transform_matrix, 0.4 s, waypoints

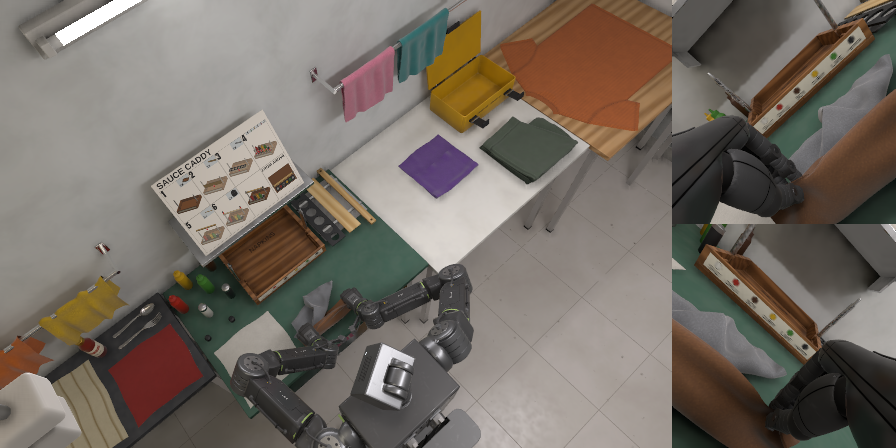R 468 -133 79, 28 0 -96, 96 0 28, 0, tips 11 30 105, 14 41 105, 3 41 106, -11 39 102, -23 40 92. L 467 41 79, 28 0 -96, -96 0 -28, 0, tips 13 -31 105, 19 -42 105, 4 -43 105, -10 -38 103, -23 -39 92. Base. Camera -104 154 1821, 43 -23 -87, -63 -77 -10
right matrix: -0.001 0.960 0.279 0.468 1.000 0.001 0.002 -0.133 0.001 0.279 -0.960 0.079; gripper: 0.000; thumb: 0.011 0.030 0.105; index: 0.014 0.041 0.105; middle: 0.003 0.041 0.106; ring: -0.011 0.039 0.102; little: -0.023 0.040 0.092
left matrix: 0.002 -0.961 0.276 0.467 -1.000 -0.002 -0.001 0.041 0.002 -0.276 -0.961 0.079; gripper: 0.000; thumb: 0.013 -0.031 0.105; index: 0.019 -0.042 0.105; middle: 0.004 -0.043 0.105; ring: -0.010 -0.038 0.103; little: -0.023 -0.039 0.092
base: 0.000 0.000 0.000

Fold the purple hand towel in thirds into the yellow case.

right matrix: -0.001 0.976 0.219 0.444 1.000 0.001 0.001 -0.131 0.001 0.219 -0.976 0.057; thumb: 0.014 0.050 0.098; index: 0.016 0.031 0.101; middle: 0.004 0.035 0.103; ring: -0.011 0.038 0.102
left matrix: 0.001 -0.976 0.216 0.442 -1.000 -0.002 -0.004 0.042 0.004 -0.216 -0.976 0.057; thumb: 0.014 -0.049 0.098; index: 0.017 -0.032 0.101; middle: 0.003 -0.038 0.103; ring: -0.010 -0.038 0.102
